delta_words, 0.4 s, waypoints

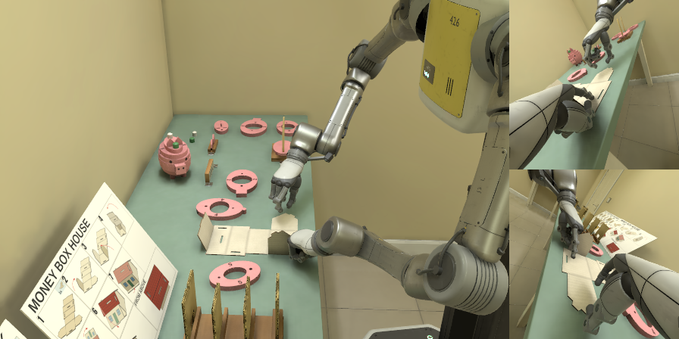R 73 816 1281, -14 97 -21, -52 -26 -81, 24, tips 15 23 122, 17 79 123, 7 47 80, -11 43 71. L 117 853 1072, -3 98 19, 63 17 -76, 0, tips 27 -85 102, 32 -124 129, 6 -43 69, -11 -40 63. Base. Camera 1606, -1 47 88, 100 2 0

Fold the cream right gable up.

R right 1 away 8 tipnear 1 ccw 1 tipleft 1 close 1t500500500i500499500m500500500r500500500 L right 1 down 6 near 1 tipnear 2 tipright 1t500500501i497516506m500500498r500500501 B500500500
